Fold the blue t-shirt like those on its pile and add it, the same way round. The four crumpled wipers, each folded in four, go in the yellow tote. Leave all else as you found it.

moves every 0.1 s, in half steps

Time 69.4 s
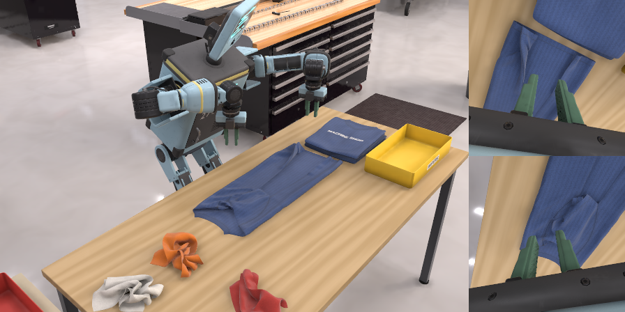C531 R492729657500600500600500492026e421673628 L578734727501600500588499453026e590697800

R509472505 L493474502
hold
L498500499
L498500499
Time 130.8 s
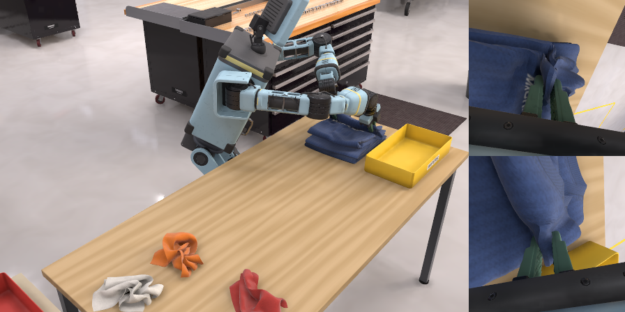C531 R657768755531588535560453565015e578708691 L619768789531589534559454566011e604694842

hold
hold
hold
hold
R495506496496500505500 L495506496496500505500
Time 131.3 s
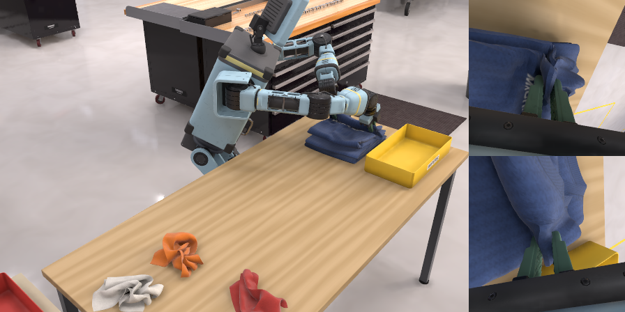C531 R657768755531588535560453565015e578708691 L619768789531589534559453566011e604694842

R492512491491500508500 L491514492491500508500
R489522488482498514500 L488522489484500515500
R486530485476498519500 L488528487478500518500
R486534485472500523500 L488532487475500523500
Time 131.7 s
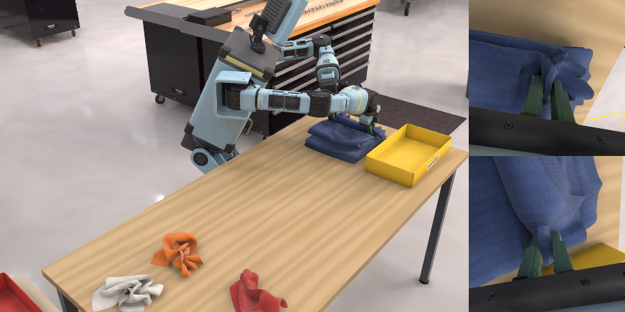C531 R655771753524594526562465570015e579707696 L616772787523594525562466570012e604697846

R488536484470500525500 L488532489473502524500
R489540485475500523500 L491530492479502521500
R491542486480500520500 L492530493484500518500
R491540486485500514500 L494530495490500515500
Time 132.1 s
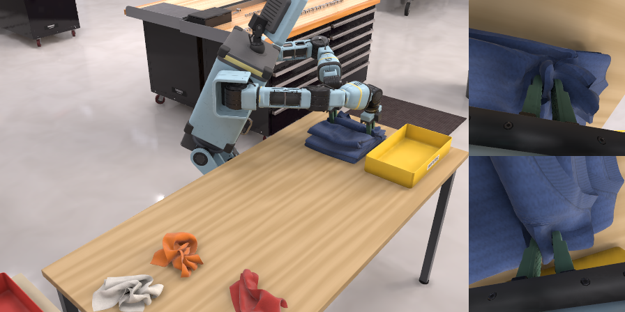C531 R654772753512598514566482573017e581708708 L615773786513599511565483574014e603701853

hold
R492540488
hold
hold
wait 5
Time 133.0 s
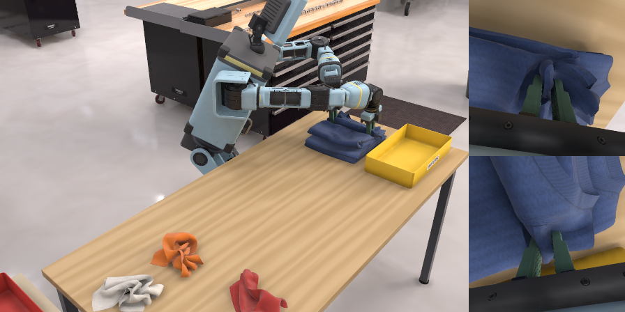C531 R654772753512599512566483573017e581708709 L615773786511599510566485574014e603702854

R494516489 L494508498
R494494489 L494490498
R495494490 L497492497
L497498497500500503494
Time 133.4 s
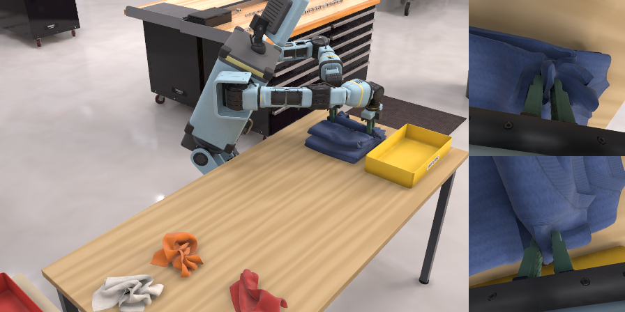C531 R653770752509599510566487574015e581706709 L615771786509599509566487574012e603701855

L497502497499500502494
L497504497499500502494
hold
hold
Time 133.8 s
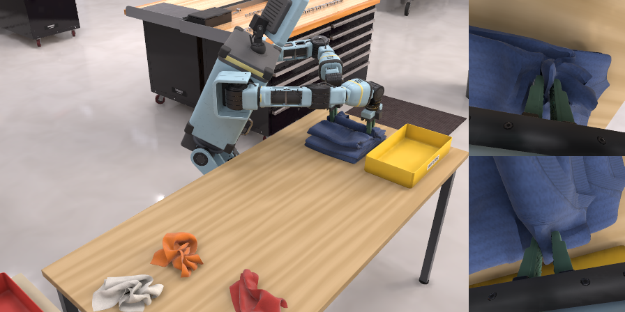C531 R653770751509599509566487574015e581706710 L615771786509599509566487574010e603701855

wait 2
R503508503497500497500 L502506504e499496504
R506510508494500495500 L506506508497502500500
R509512514491500492500 L511506515495502496500
R515514516489500488500 L514508520494500495500
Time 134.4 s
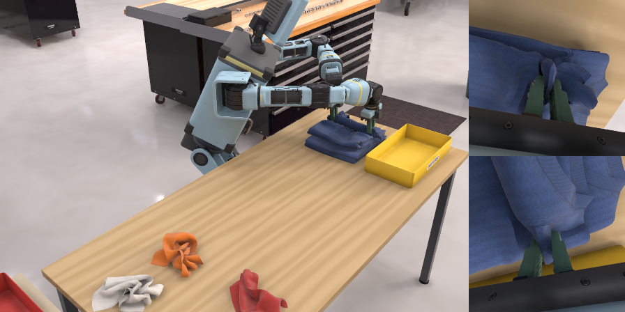C531 R654770753512599506566488574014e581706712 L616771787510599507567488574010e602700857

R518516519488500487500 L518508522494500495500
R518514519488500487500 L518510522494502498500
R517514520486500488500 L518510522494500498500
R517512520488500489500 L518510522494500498500
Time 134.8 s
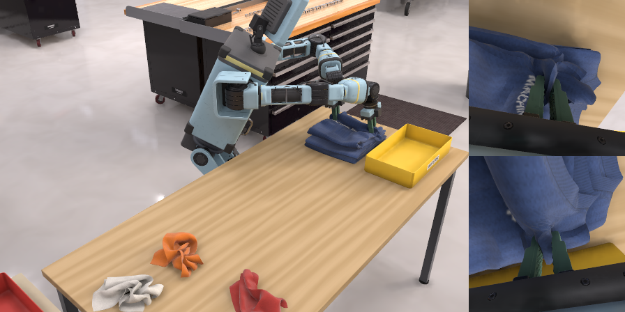C531 R658772757521598497565489575014e581707720 L620772791513599502566490574009e600701864

R514510518489500491500 L514508518494500498500
R512508513491500492500 L511508512496500499500
L506506505
R505506504498500499500
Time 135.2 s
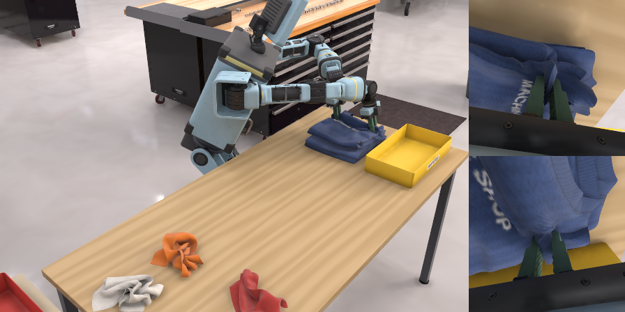C531 R660772759525596490564491576014e580708727 L622773793514599498566492574009e599702867

L502504504
hold
hold
hold
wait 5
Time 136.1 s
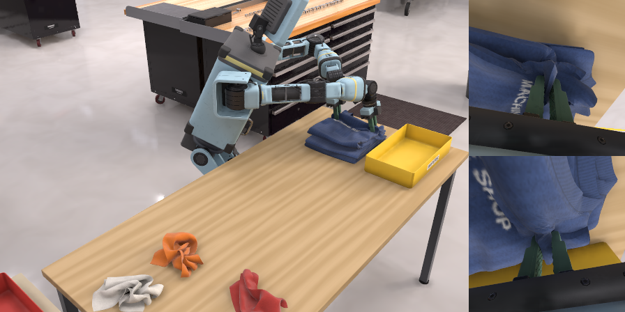C531 R660772759525596490565491576014e580708727 L622773794514599498566492574009e599702868

Re501514496
hold
Re498520496
L503504503500500500500
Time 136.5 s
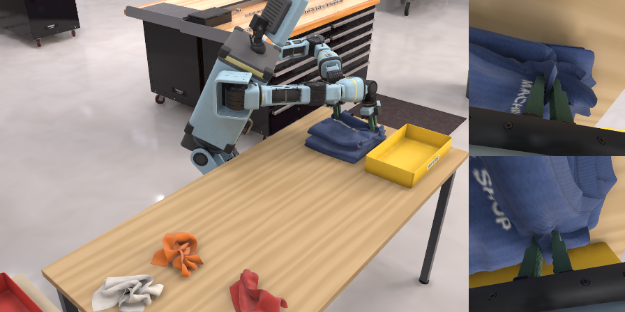C531 R660772759525596490564491576014e580710727 L622773794514599498566492574009e599702868

R503512500498502499500 L503510503497500503500
R503514500497502497500e499516504 L502514504496500505500
R503516500495500496500 L503516505493500505500
R503518500494500498500 L505516504495500506500
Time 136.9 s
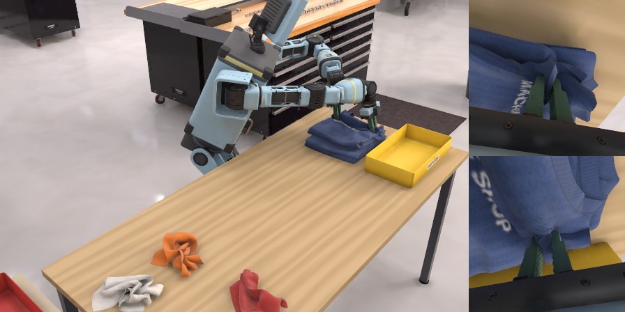C531 R660773759526596488565492576014e579713727 L622774794512599494567496574009e598703869

L505514504
L503514505
hold
hold
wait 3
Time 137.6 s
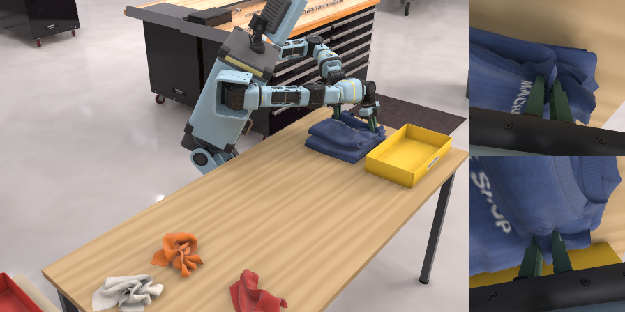C531 R660773759527595486565493576014e579713728 L622774794510599493567498574009e598704870

R503514500500500500528 L505514504503500500533
hold
L503512503
hold
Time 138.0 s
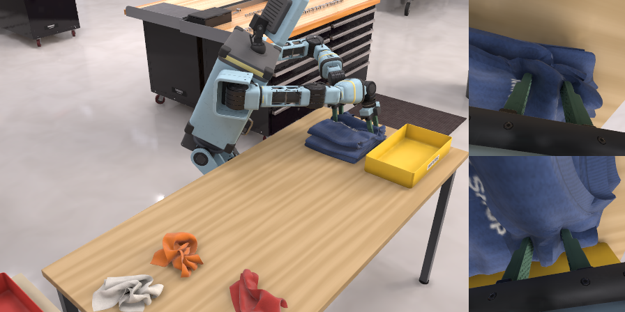C531 R660774760527595486565493576041e579713728 L623775795511599493567498574042e598704870

hold
hold
hold
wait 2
R500510497500500500533 L498506499500500500532
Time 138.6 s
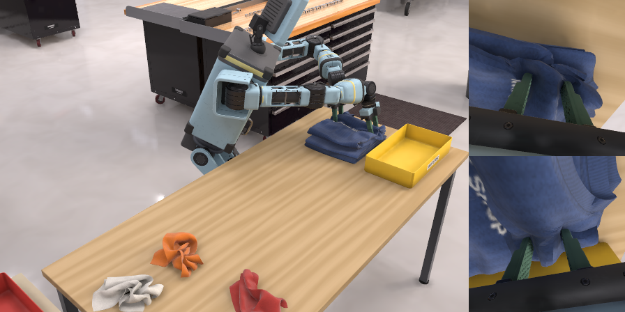C531 R660774759527595486565493576041e579713728 L623775795511599494567498574042e598704870

hold
hold
hold
hold
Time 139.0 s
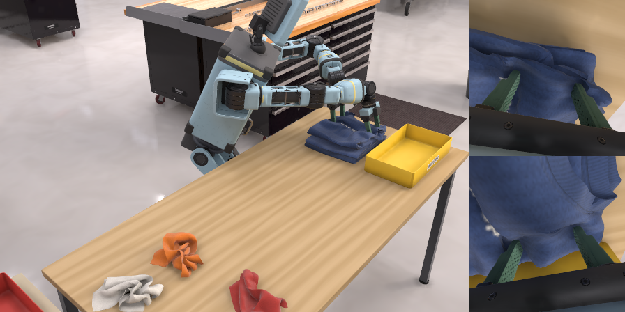C531 R660774759527595486565493576073e579713728 L623775795511599493567498574073e598704870

hold
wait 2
R498502496506500500537 L498494499503500503537
R495490496508500499500 L498482499506500502500
R495476493508500499500 L497466497
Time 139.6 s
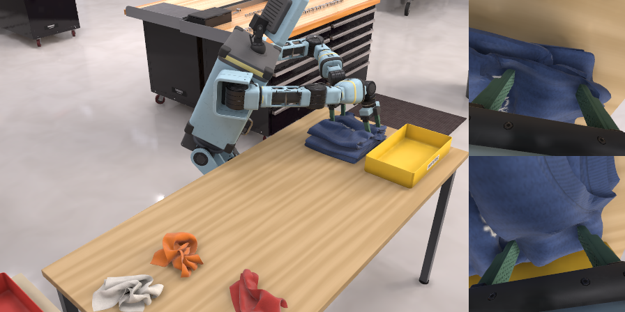C531 R660773759527596488565491576091e580712724 L622773795510599495567497574095e598703869

R492460493508500499500 L497454497504500501500e502470491
R490452494508498499500 L494448498504498501500e501464493
R484450491507498504500 L491446495506500502500
R469442484506500511500 L480438493503500505500
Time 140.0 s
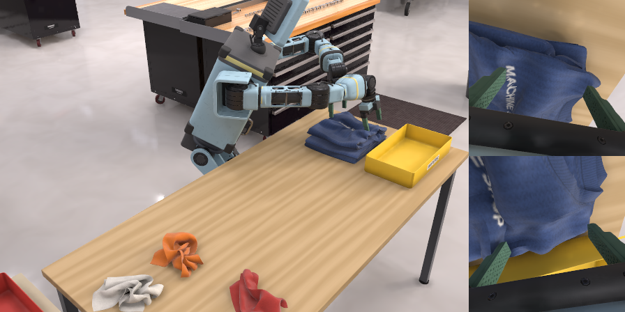C531 R657763758527596494564487576110e581707715 L621763794509600498567495574110e599697868

R453434480505502518500 L466432494502500507500
R445432475503502518500 L454430494500500506500
R439434473502500515500 L450432493500500506500
R437436471504500514500 L448436492502500507500e495462496
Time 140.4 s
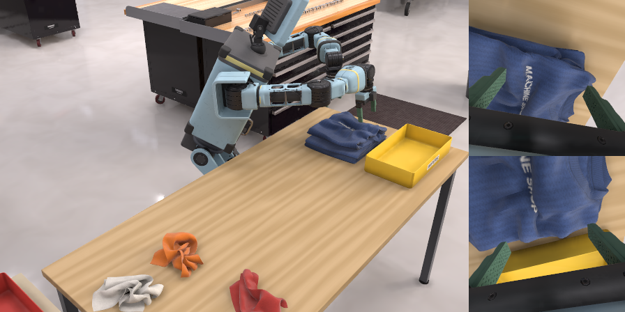C531 R646749753516599497566492575110e580699703 L612748793505600499567498574110e597690868

R437436471504502514500 L447438491
R437438471504502514500 L447438491502500504500
R437440471502500513500 L447440493
R437438471502500513500 L447438493502500504500
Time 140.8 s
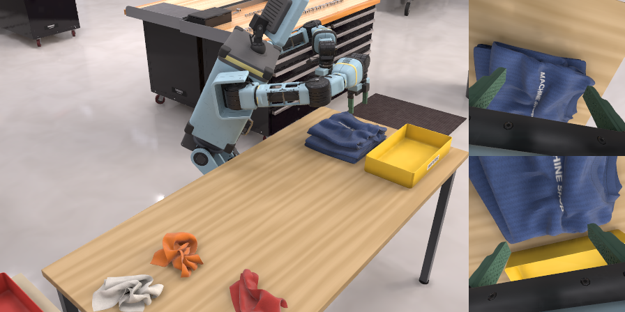C531 R632735747507600499567496574110e577693691 L601734791502600500567499574110e596682867

R439440473501500511500 L450440493500500506500e489460491
R450450478502500510500 L458450493
R465464485501500508500e489476482 L471466496500500503500
R483482493e491480489 L486482498
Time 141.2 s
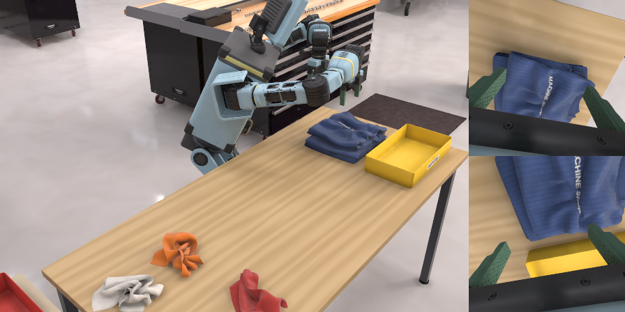C531 R622725742501600501567499574110e574687684 L592723790500600500567500574110e594675866

R494494498
hold
hold
R505514491500500500460 L499514486500500500460
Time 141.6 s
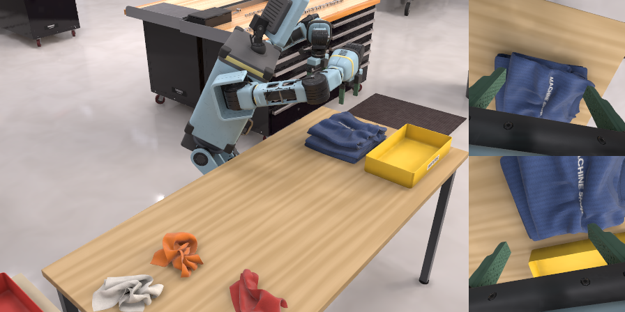C531 R621724742500600500567500574110e573686684 L591723790499600500567500574110e594675865

R510530482500500500460 L501530472500500500460
R516546469500500500460 L501546453500500500460
R520554462500500500460 L502556440500500500460
R520560459500500500460 L503564436500500500461
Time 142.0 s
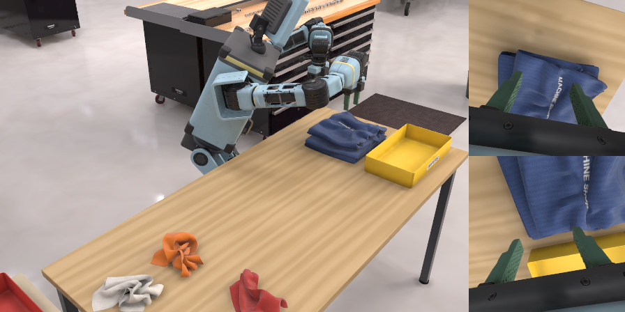C531 R624732736500600500567500574070e573691680 L591731781499600500567500574060e598678856

R520562459500500500466 L502566435
R520564459 L502566438e517520435
R520564462 L502566440e514524435
R518568468 L502570449500500497500
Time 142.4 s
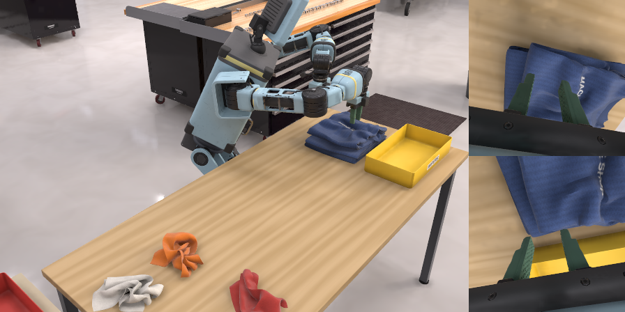C531 R628746728500600500567500574036e572698676 L592745767499600501567500574035e602684842

R513574474 L500576460
R506562487501500498500 L500564479
R503554497 L500554494
R499548502 L500550500
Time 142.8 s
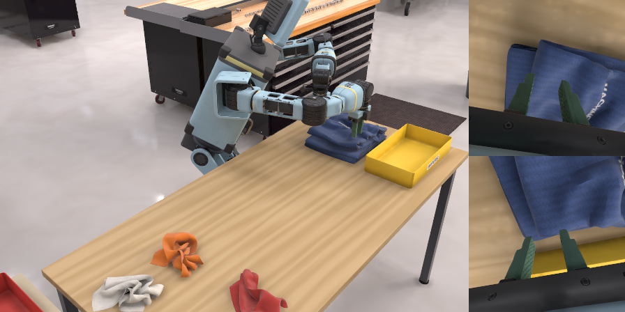C531 R630760724500600501567500574036e571705674 L592760762500600501567499575035e604692835

R499548502 L499548502
R500540500 L500540500e503518500
R500530500 L500526500e501508498
R500514500 L500514500
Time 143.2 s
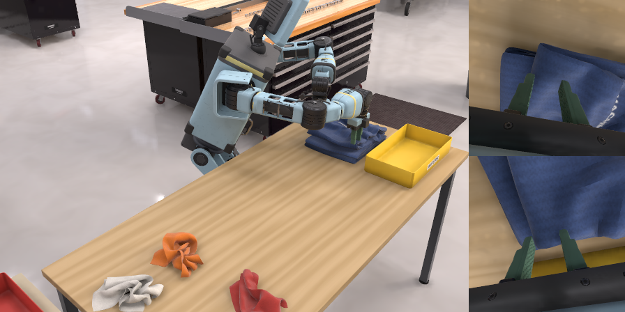C531 R630768724500600500567500574036e571710674 L592768762500600501567499574035e604696834

hold
hold
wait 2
R500504500 L500504500
R500510500 L500510500
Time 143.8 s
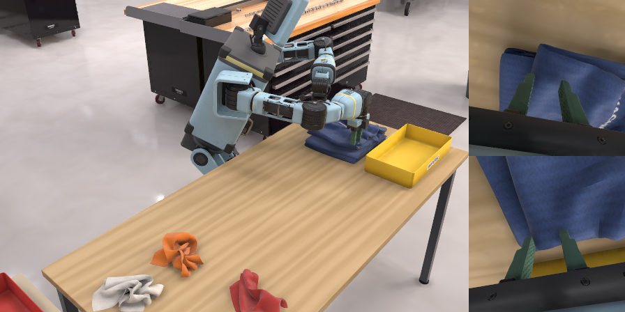C531 R630769724500600500567500574036e571710674 L592769762500600501567499574035e604696834

R498516499 L500516500
R498520499 L500520500
R498520499 L500522500497500500500
R498520499 L500522500
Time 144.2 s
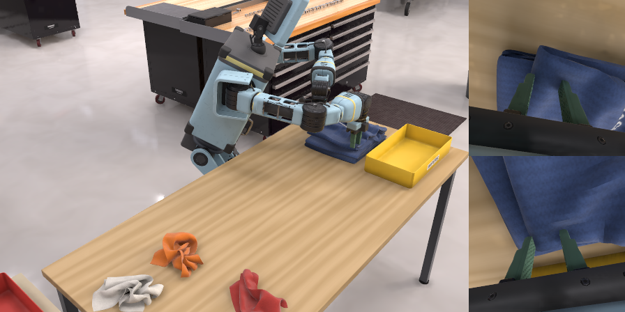C531 R630773724500600501567500574036e571712674 L592773761500600500567500574035e605699834

R500516500 L500518500
R500514500 L498514499
hold
R500506500499500502500
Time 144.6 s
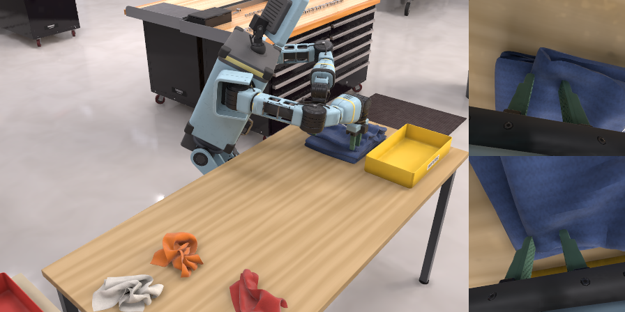C531 R630775724500600501567499574036e571713674 L591775761500600499567501574036e605701834

hold
hold
R501504498500500500497 L502504501502502501497
hold
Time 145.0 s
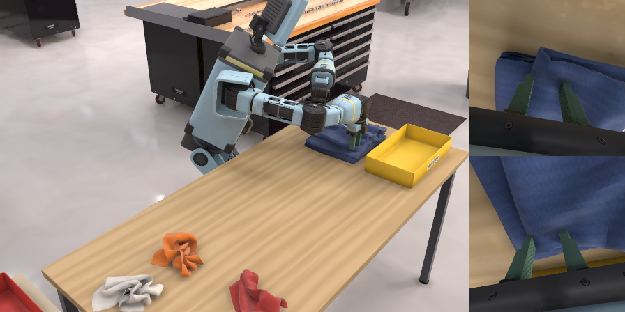C531 R630775724500600500567500574034e571713674 L591775761500600499567501574033e605701834

R500504500500500500497 L502504501501500498497
R498504499
R498504499499500502497 L500504500500500500497
hold
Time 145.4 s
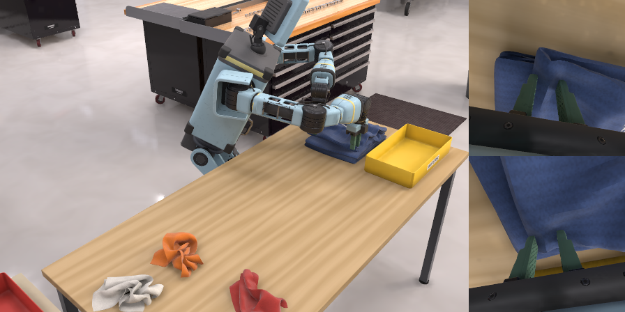C531 R630775724500600500567500574029e571713674 L592775761500600499567500574028e605701834

R500504500500500500497 L500504500500500500497
hold
R500504497500500500497 L499504502502500501497
hold
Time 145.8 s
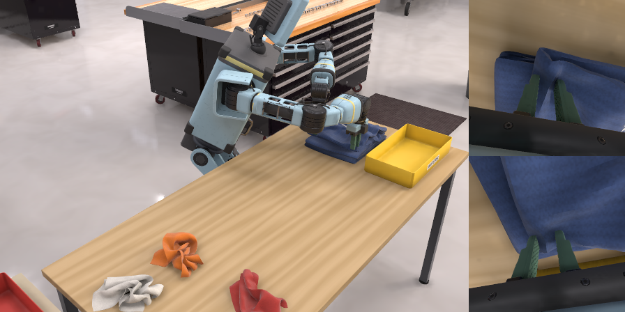C531 R630775724501600500567499574025e571713674 L592776761500600499567500574022e605701834

R500504500499500502497 L500504500500500500497
hold
R500504500500500500497 L500502500500500500497
hold
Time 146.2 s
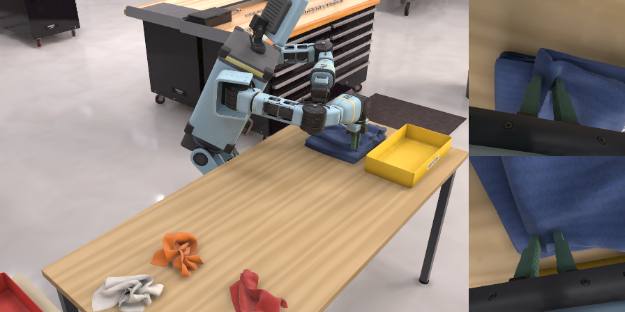C531 R630775724500600500567500574021e571713674 L592776761500600499567501574017e605701834

R500504500502500501497 L500502500502500501497
hold
R500504500500500500497 L502504501500500500497
hold
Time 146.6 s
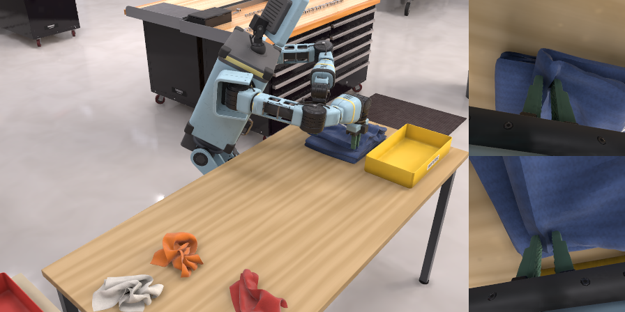C531 R629775724500600500567500574017e571713674 L591776761500600499567501574013e605701834

R502504501500500500497 L502502501500500500497
hold
R502506501500500500497 L502502501500500500497
hold
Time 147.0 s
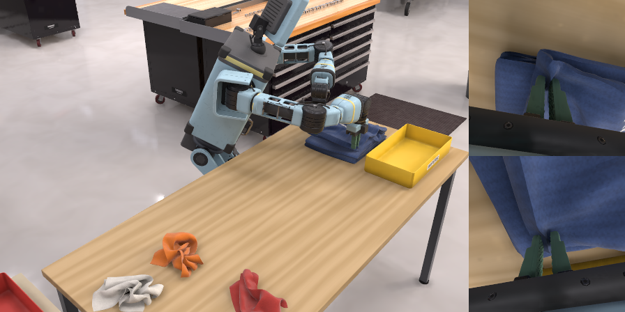C531 R630775724500600500567500574012e571713674 L591776761500600499567501574008e605701834

R499504502500500500497 L502504501501500498497
hold
R502506501502500501497 L502502501502500501500
hold
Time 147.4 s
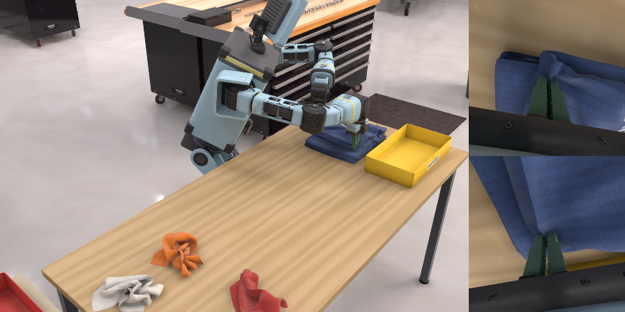C531 R629775724500600500567500574005e571713674 L591776761500600500567500574003e605701834

R502504501500500500497 L502504501
hold
hold
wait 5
R502500501 L502498501
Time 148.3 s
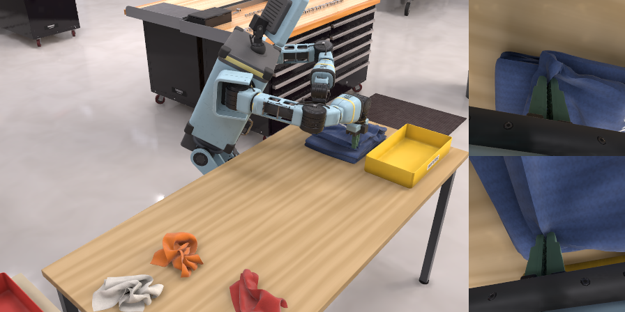C531 R629775724500600500567500574003e571713674 L591776761500600500567500574003e605701834

R500494500 L500492500
R495486496 L498484496
R492482491 L494480489
R491484486 L488482484501500498500
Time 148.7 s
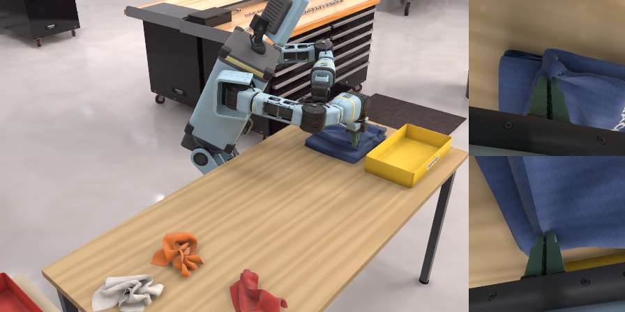C531 R629772723500600500567500574002e570712672 L591773760500600500567500574003e605699833

R488490484 L486490480e497484473
R485494481 L486494477e497490473
R486498480 L486496477
R486500480500500503500 L484500475
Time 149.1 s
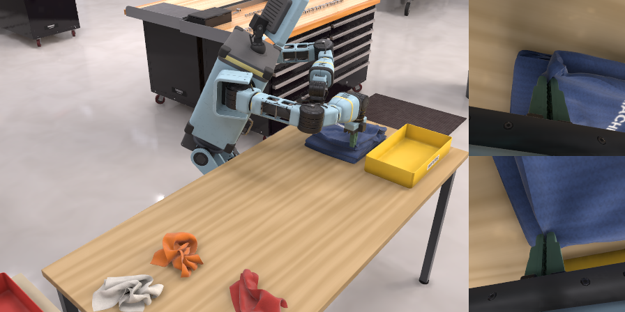C531 R626771719501600500567500574002e567711668 L588771756500600500567499574003e604698827

R485500481 L484500475
R488500484 L487500481
R492500488 L491500486
L495500493
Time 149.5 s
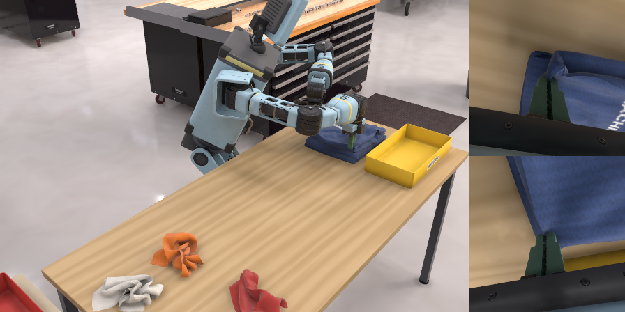C531 R623771716500600500567500574002e565711665 L585771752500600500567499574003e603698823

hold
R500500500
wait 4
R498500499 L497502497
R495502496 L495502493
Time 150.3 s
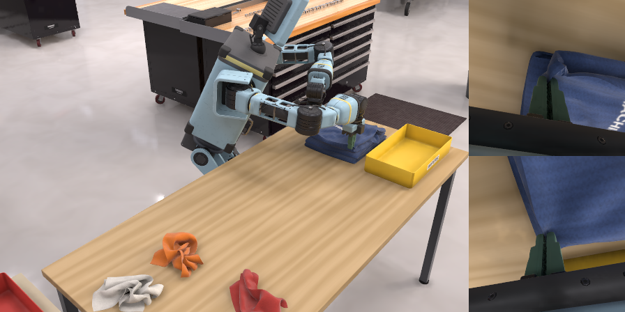C531 R623771715499600500567500574002e565711665 L585771751500600500567500574003e603698822

R494504492 L491504489
R492504491498500499500 L489504485
R491504492 L488506484499500502500
R491504492 L489504485
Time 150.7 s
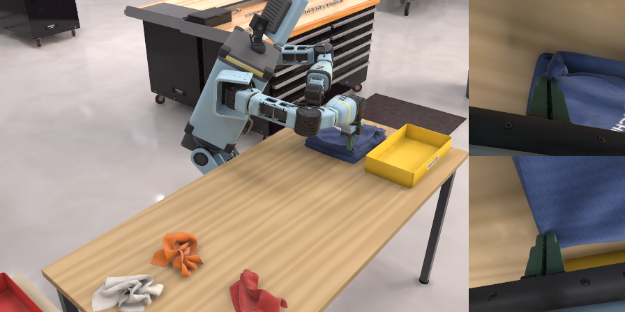C531 R621771714500600500567500574002e564711663 L583772748500600500567500574003e603699820

R494504492 L491504489
R495502496 L494502492
hold
R498500499 L498500499
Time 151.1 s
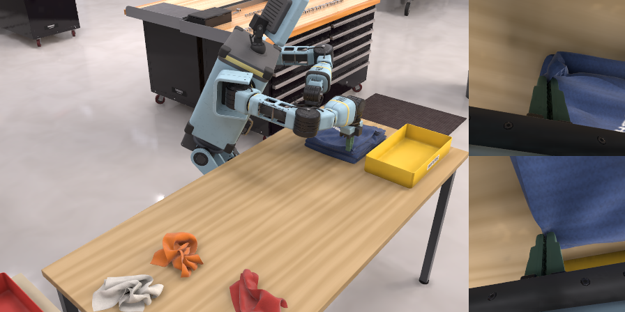C531 R620772713500600500567500574002e563711662 L581772747500600500567500574003e602700818

hold
hold
R500500500500500500532 L500500500500500500531
hold
hold
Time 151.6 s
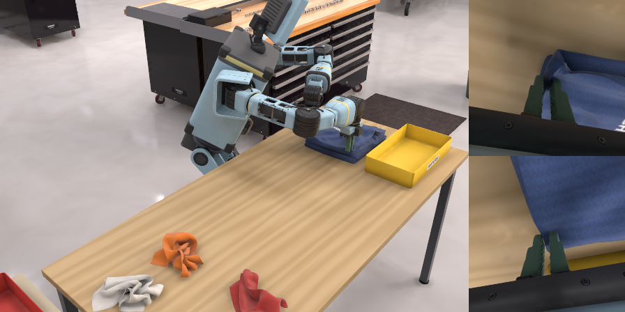C531 R620772713500600500567500574017e563711662 L581772747500600500567500574019e602700818

hold
hold
hold
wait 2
R500490500500500500540 L498490499500500500540
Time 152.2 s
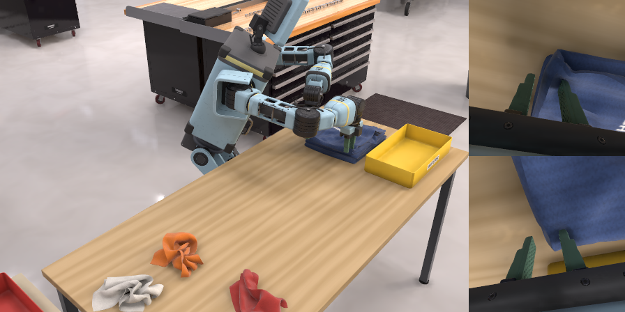C531 R620772713500600500567500574034e563711662 L581772747500600500567500574034e602700818

R497478500500500500540 L498478499500500500540
R497464500501500498540 L497464500500500500540
R497454500500500500540 L496454502500500500540e497466503
R498444506500500500539e503468503 L499444507500500500540
